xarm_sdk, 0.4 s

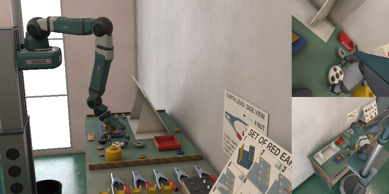R 405 -196 34, -5 -15 -99, 95 -31 0, 52, tips 15 10 124, 24 78 125, 6 78 125. Base. Camera 236 -1801 685, 18 95 -25, 98 -19 -1
arm.set_servo_cartesian([404.7, -195.6, 34.0, 180.0, 9.3, 71.7])
arm.set_gripper_position(465)
arm.move_thumb(15.2, 10.3, 124.4)
arm.move_index(24.1, 77.9, 125.5)
arm.move_middle(6.2, 77.7, 125.0)
base.move(0.0, 0.0, 0.0)

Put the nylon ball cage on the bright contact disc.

arm.set_servo_cartesian([418.1, -151.0, 86.8, 179.8, 9.3, 78.3])
arm.set_gripper_position(332)
arm.move_thumb(16.2, 27.0, 122.6)
arm.move_index(23.1, 69.0, 124.4)
arm.move_middle(6.2, 69.9, 123.8)
